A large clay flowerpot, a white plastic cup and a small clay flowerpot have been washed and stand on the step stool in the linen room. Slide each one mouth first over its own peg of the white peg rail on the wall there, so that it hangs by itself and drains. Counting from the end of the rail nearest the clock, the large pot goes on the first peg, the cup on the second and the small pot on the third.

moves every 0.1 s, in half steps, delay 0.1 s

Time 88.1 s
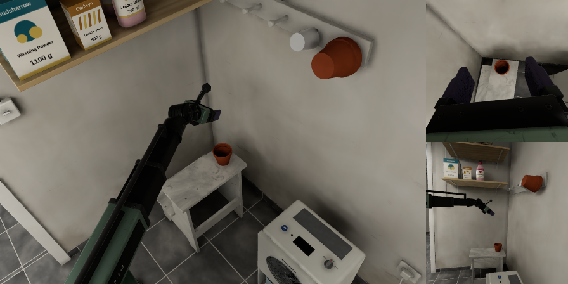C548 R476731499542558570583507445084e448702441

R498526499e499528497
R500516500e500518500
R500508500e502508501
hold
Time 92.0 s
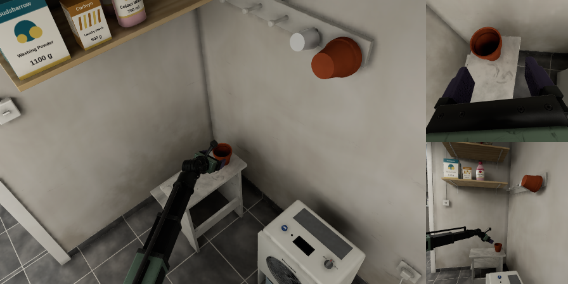C548 R476806499542558570583507445084e448778441

R500550500e500542500
R500550500e500542500
R500548500e500542500
R500546500e501542498
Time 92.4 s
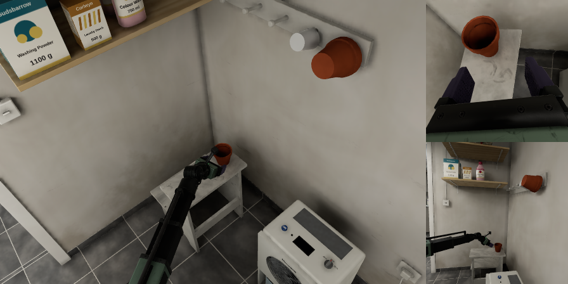C548 R476814499542559570583507445084e448786441

R500540500e499542497
R500530500e499534497
R498522499e499522497
R498512499e500514500
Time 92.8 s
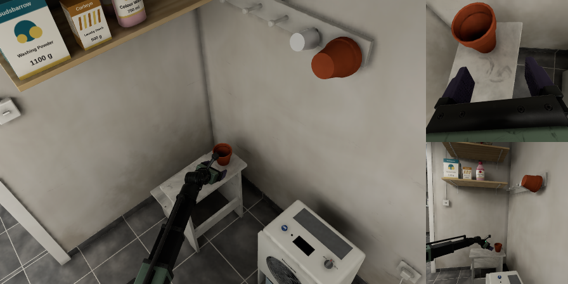C548 R476823499542557571583507445084e448796441

R500506500e500506500
hold
hold
R519488519506498494463
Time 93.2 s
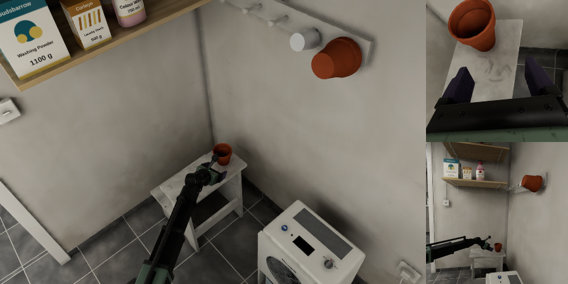C548 R476824499542557571583507445084e448797441

R538476538514496490500
R550466554518494485500
R553460564521494482500
R548466573519498487500
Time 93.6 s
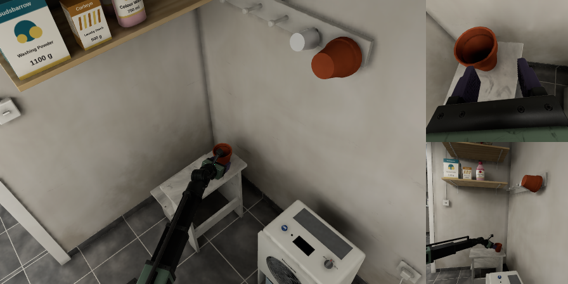C548 R486818510544543578586504449048e456797449

R542476577515502494500
R532494568506504502500
R522506549500506506500
R511506525
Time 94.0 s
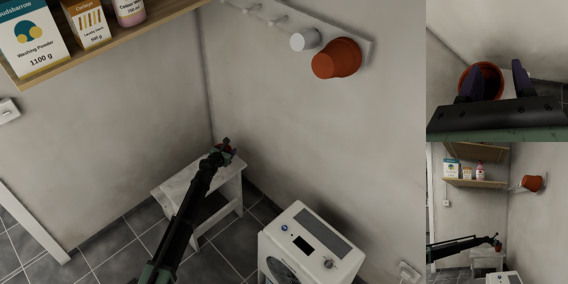C548 R493816525547540579584507447047e462797463

R502502507499502502500
R500500500
hold
R500504500497500501460
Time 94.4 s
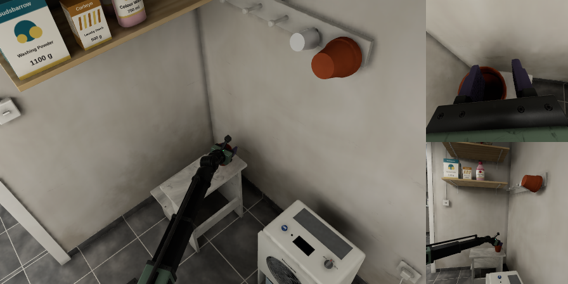C548 R493816526547540579584508446047e462797464

R502518501490500505460
R502532501482500511460
R500538500479500514500
R498534499481498513460
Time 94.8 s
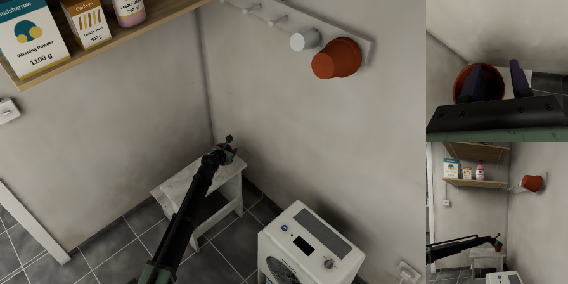C548 R493822526544552573583507445027e464797466

R498520499487498506500
hold
hold
hold
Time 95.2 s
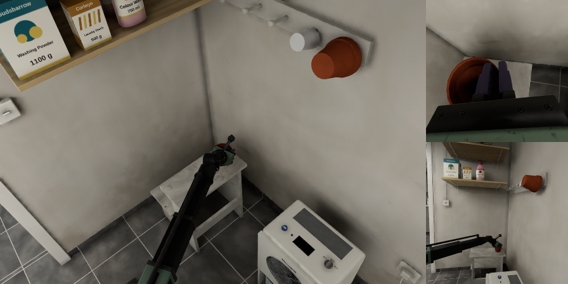C548 R493824525541557571584507446010e465796467

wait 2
R496492499504502493500
R491480495511502485500
R484468492510502476500
R478466489506502468500
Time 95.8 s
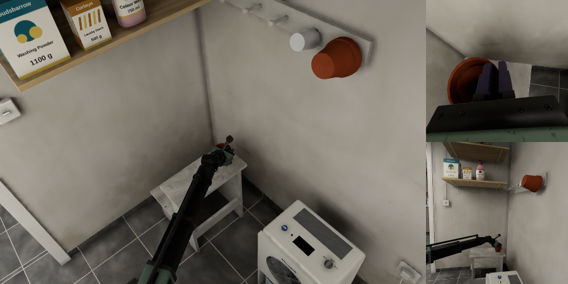C548 R492822525545552573583505445009e462797466

R472470489499502466500
R470478490492504468500
R470484490487506468500
R469486492485508470500
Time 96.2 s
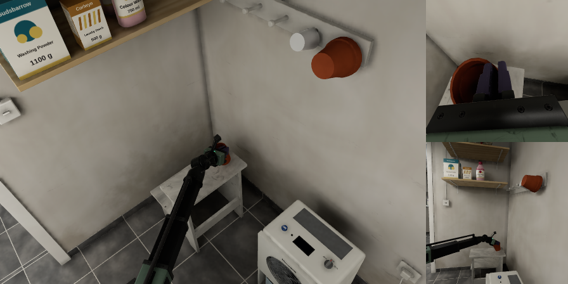C548 R486816522559540570580480444008e449797464

R470488494482508471500
R470492496479508474500
R470494496477508475500
R473496498476508477500
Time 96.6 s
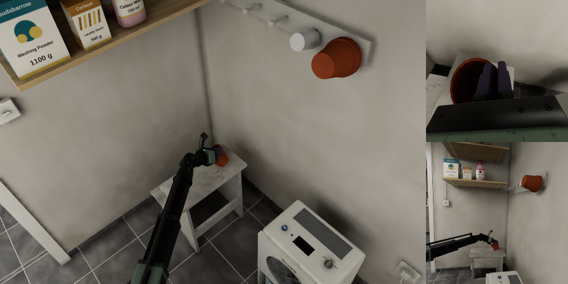C548 R479814521571535561570455444008e439797467

R473498499473508479500
R475500500470508482500
R475504500470508484500
R477506501469508486500
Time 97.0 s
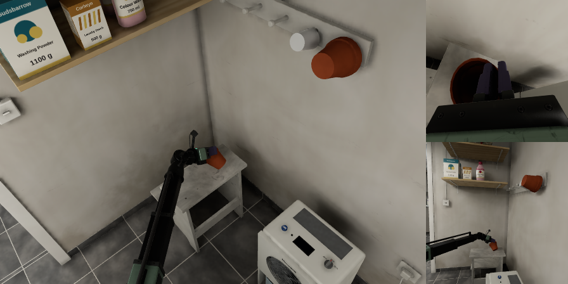C548 R474814520580535548558434453008e430796473

R479508501470506490500
R480508502467506491500
R482510503466508493500
R482512503466506495500
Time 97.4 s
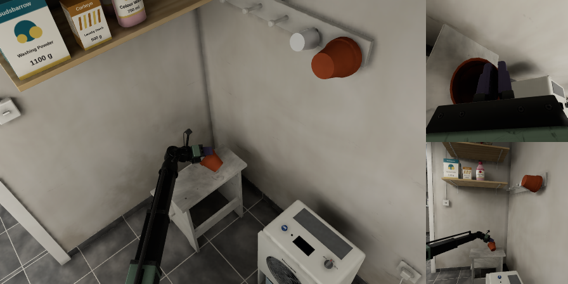C548 R470815520585538537550420466008e426797478

R483514501465506499500
R485516501466506501500
R487516502465504503500
R485518499465504505500
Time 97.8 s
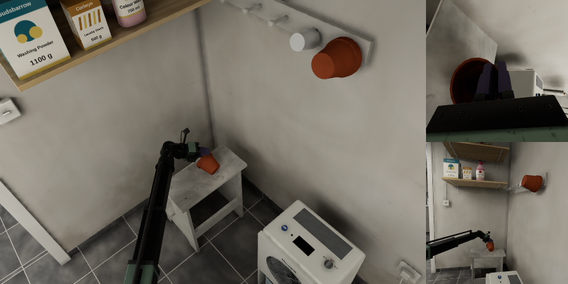C548 R466818521587544522547413486008e422797485

R486516498464504507500
R486516498466502508500
R488520498471500511500
R492526497478500516500
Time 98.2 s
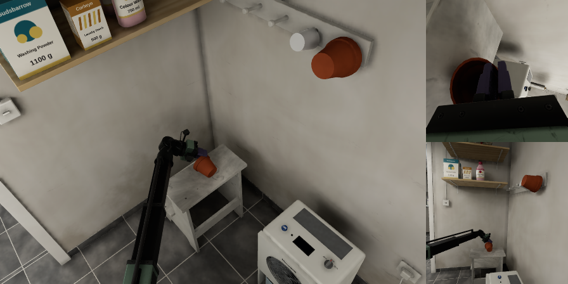C548 R463822520585552507551415509008e420796492

R499524497486500516500
R500520500493500515500
R500512500
hold
